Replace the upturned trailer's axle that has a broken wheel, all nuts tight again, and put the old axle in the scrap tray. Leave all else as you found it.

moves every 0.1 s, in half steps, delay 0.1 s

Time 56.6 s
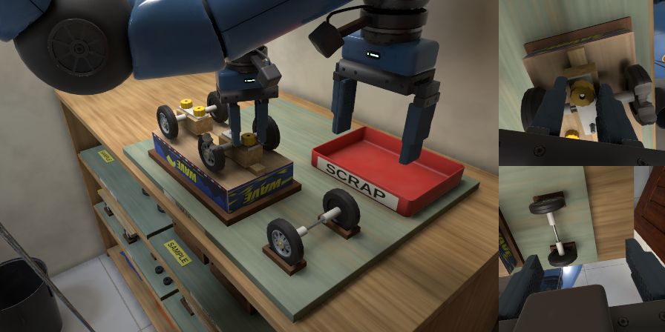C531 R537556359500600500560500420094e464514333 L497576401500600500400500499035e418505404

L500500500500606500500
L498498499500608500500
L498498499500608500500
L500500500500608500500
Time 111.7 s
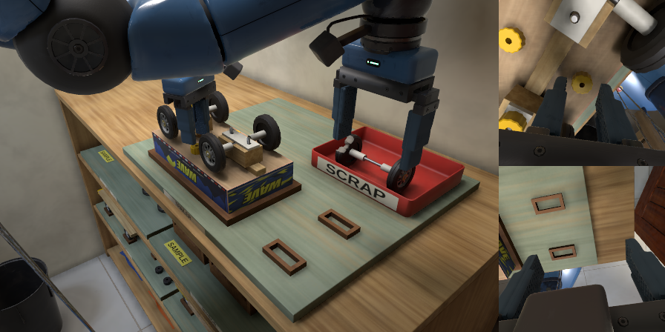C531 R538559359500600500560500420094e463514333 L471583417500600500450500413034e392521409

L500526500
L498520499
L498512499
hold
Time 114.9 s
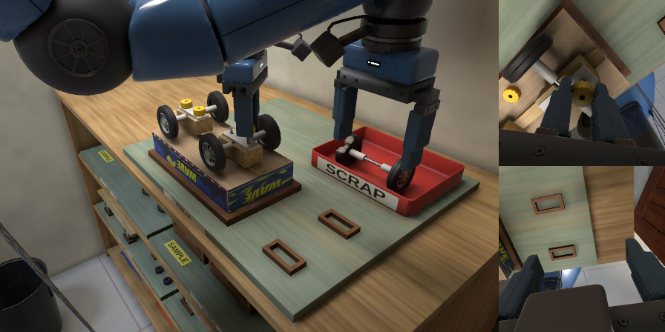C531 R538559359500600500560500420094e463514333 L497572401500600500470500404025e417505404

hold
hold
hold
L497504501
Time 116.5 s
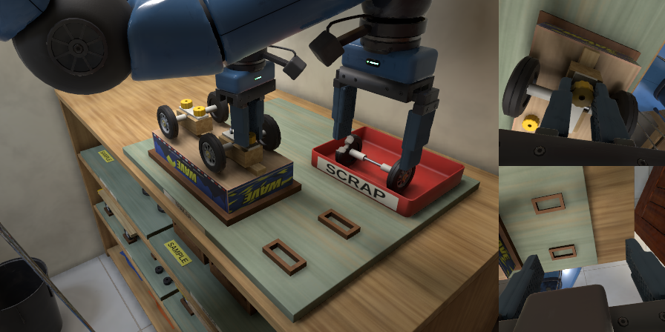C531 R538559359500600500560500420094e463514333 L497576401500600500419500441025e418505404

L500500500500608500500
L500500500501608498500
L500500500501608498500
L500500500502608501500
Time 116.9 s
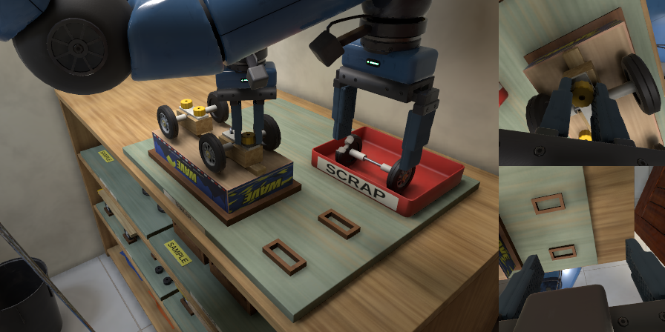C531 R538559359500600500560500420094e463514333 L497576401500600500402500520025e418505404

L500500500501606498500
L500500500501606498500
L498500499502608501500
L498500499502608501500
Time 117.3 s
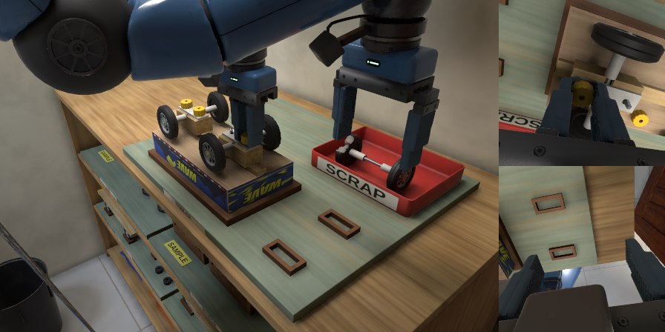C531 R538559359500600500560500420094e463514333 L497576401501600500447500585025e418505404

L498500499502608501500
L498500499502608501500
L500500500502608501500
L500500500502608501500
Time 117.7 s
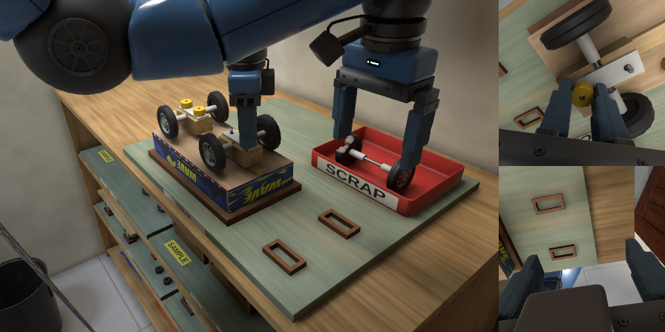C531 R538559359500600500560500420094e463514333 L497576401500600500526500597025e418505404

L500500500502608501500
L500500500500608500500
L500500500500608500500
L500500500501608498500
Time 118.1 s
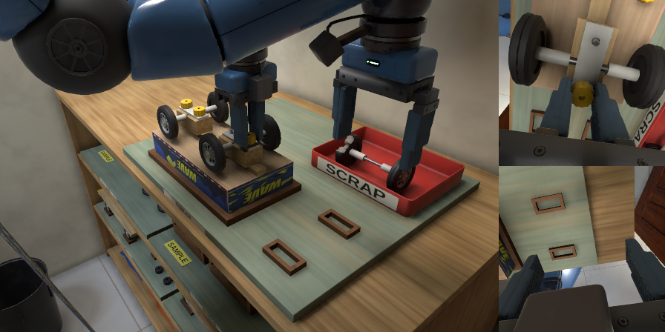C531 R538559359500600500560500420094e463514333 L497576401500600500589500546025e418505404

L500500500501608498500
L500500500502608501500
L500500500502608501500
L500500500500608500500
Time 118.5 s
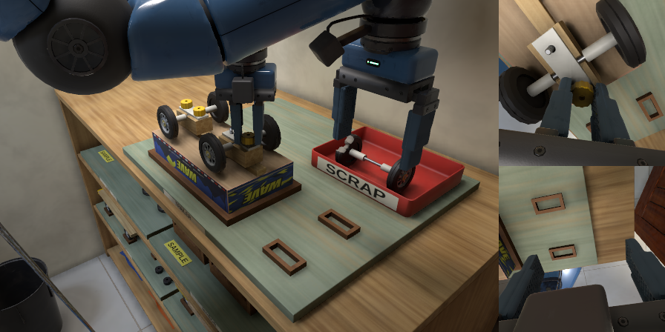C531 R538558359500600500560500420094e463514333 L497576401500600500594500466025e418505404

L500500500500608500500
L500500500500608500500
L500500500500600500510
L500500500500562500500
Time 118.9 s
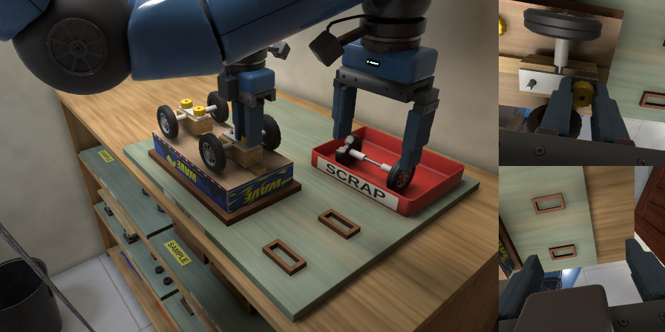C531 R538559359500600500560500420094e463514333 L497576401500600500540500408025e418505404

hold
hold
L500500500500500500500
hold
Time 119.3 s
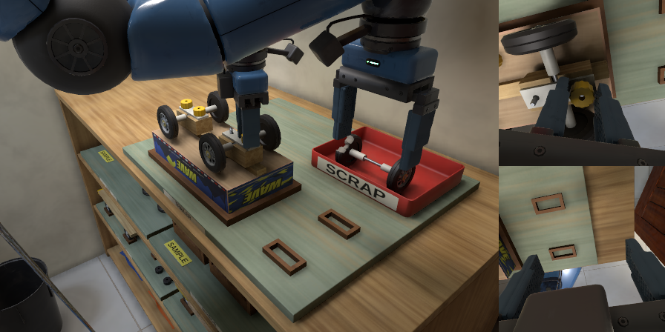C531 R538559359500600500560500420094e463514333 L497576401500600500523500403035e418505404

L500500500500492500500
L498500499500454500500
L498498499500414500500
L500498500500396500500
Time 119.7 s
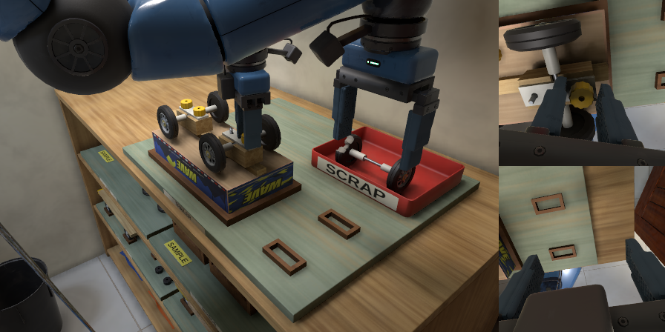C531 R538559359500600500560500420094e463514333 L497576401500600500546500411035e418505404

L500500500500394500500
L500500500500392500500
L500500500500392500500
L500500500500392500500
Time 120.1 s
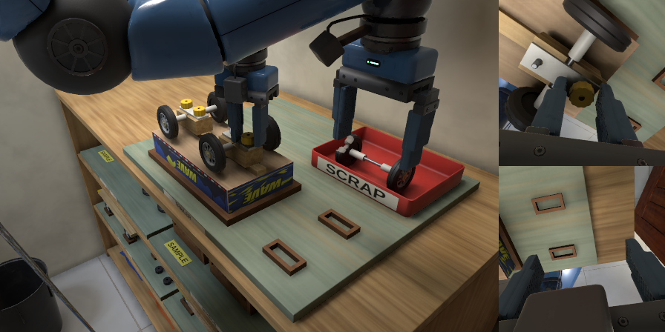C531 R538559359500600500560500420094e463514333 L497576401500600500596500472035e418505404

L498498499500392500500
L498498499500392500500
L500500500500392500500
L500500500500392500500
